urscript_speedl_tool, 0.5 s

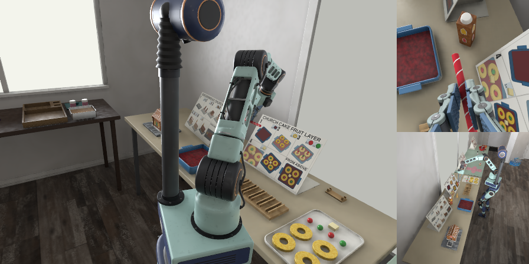R 284 419 1220, -19 88 44, 85 -7 52, 11. Base. Camera 731, 1 38 92, 100 -3 0

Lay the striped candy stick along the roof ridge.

speedl(in_tool([0.058, -0.054, 0.086, 0.05, 0.01, 0.02]), a=5)
rq_move(239)
set_base([0.000, 0.000, 0.000])
